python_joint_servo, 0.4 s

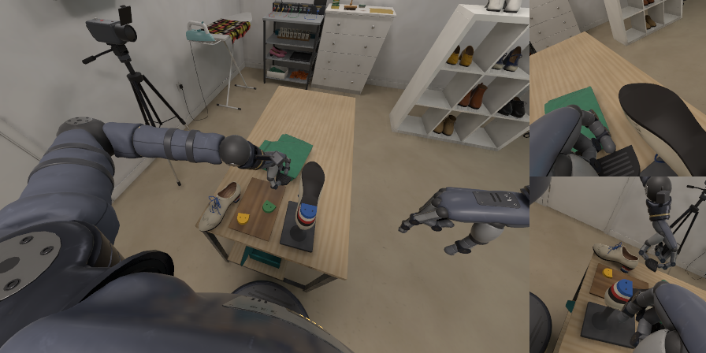R joints 112 84 -104 128 127 -70 -36, 331 -240 382, -17 4 -98, 20 98 1, 44, tips 15 7 125, 15 87 126, 6 44 74, -10 40 66, -22 39 60. L joints 76 53 -92 126 45 -51 81, 464 78 262, -8 -37 -93, -98 22 0, 22, tips 17 -21 107, 17 -71 108, 6 -45 63, -10 -42 56, -22 -42 51. Torso joints 725. Camera 120 24 728, 58 20 -79, 32 -95 0
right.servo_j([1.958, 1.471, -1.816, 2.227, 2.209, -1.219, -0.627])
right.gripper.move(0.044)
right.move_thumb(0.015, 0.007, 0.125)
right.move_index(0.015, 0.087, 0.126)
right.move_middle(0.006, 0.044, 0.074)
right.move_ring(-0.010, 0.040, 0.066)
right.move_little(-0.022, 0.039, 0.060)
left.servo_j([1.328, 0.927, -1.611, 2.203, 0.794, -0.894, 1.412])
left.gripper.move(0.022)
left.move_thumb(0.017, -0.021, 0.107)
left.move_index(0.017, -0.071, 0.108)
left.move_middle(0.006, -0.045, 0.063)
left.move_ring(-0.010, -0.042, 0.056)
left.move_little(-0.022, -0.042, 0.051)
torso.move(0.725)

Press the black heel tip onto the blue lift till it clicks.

right.servo_j([1.959, 1.470, -1.816, 2.227, 2.209, -1.219, -0.625])
right.move_thumb(0.015, 0.006, 0.125)
right.move_little(-0.021, 0.039, 0.060)
left.servo_j([1.259, 0.730, -1.600, 2.429, 0.526, -1.369, 1.913])
left.gripper.move(0.006)
left.move_thumb(0.017, -0.029, 0.104)
left.move_index(0.018, -0.062, 0.105)
left.move_middle(0.006, -0.045, 0.062)
left.move_ring(-0.010, -0.042, 0.057)
left.move_little(-0.021, -0.041, 0.052)
